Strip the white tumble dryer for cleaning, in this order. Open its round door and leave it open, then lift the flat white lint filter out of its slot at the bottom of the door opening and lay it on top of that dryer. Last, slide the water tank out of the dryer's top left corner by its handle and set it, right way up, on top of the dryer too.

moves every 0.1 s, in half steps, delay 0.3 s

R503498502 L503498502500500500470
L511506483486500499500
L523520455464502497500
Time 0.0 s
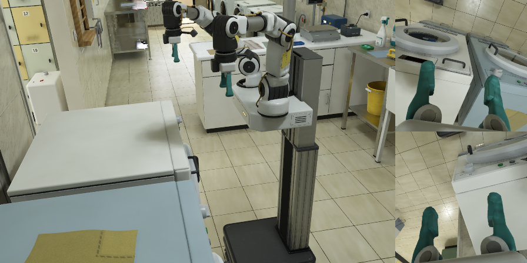C527 R473604637500600500515500401072e517579697 L519603529500600500515500401072e572568586

L534524432447506493500
L540516427439510490500
L536498436439514487500
L527484447440518483500
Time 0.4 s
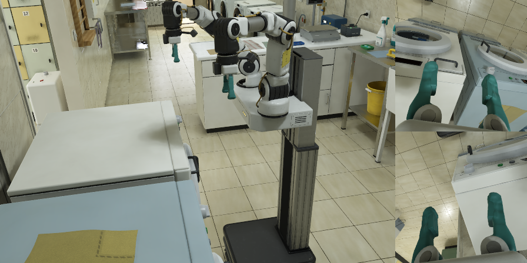C527 R473604636500600500515500401072e517579697 L522606522502598482514482403042e572567591

L516474457442522477500
L510470465444524474500
L502470471448528472500
L495472478451530469500e477500548
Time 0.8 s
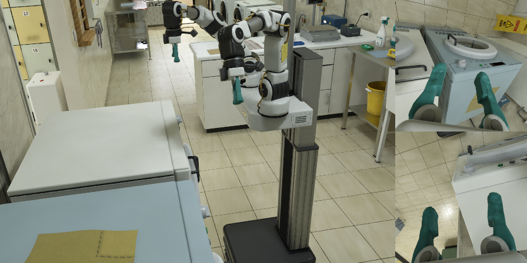C527 R473604637500600500515500401072e517579697 L527605511508584447500447415042e569564603

L488478483455532464500
L482482488459532462500
L476492491464534459500
L471500495468536457500
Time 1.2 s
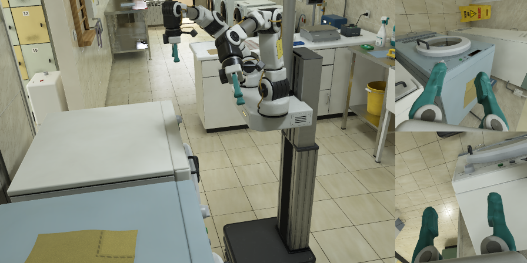C527 R473604637500600500515500401072e517579697 L526600506510562422473426438042e565564612

L466514498473536453500
L464524500476536453500
L464536500482536452500e495500483
L465546503486536450500e497500478
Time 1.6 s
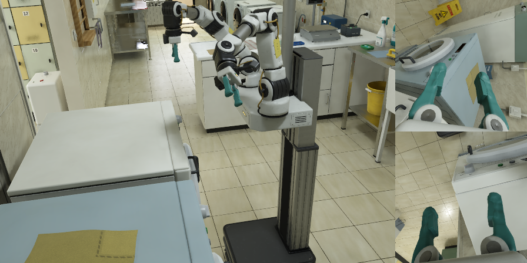C527 R473604637500600500515500401072e517579697 L521600504506541409441428464042e562564615

L466556504489536450500e487502482
L468566505491536450500e456510501
L472578506496536448500
L474590510500536446500
